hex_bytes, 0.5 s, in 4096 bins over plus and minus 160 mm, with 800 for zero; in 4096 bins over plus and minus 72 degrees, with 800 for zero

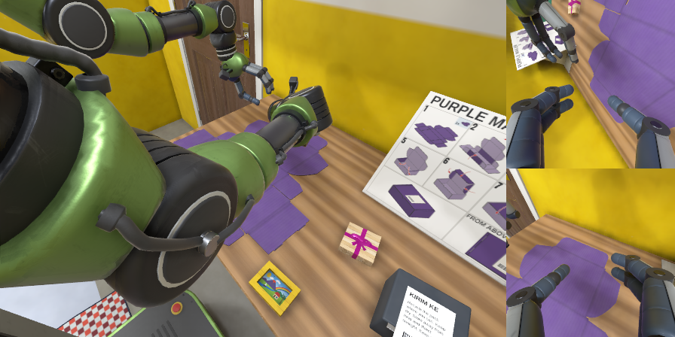R 117 379 570, 39 57 72, 91 -15 -38, 60, tips 0 -39 145, 12 38 146, -12 38 146. L 16 360 673, 70 64 -33, -58 77 28, 49, tips 0 34 145, 12 -33 146, -12 -33 146. Base. Camera 1371, -2 71 70, 100 3 0

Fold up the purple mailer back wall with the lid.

8037F780180080080085E8008008008008008008008008007FD8077FA8008008009B180080080080080080080080080088ADBC7B3
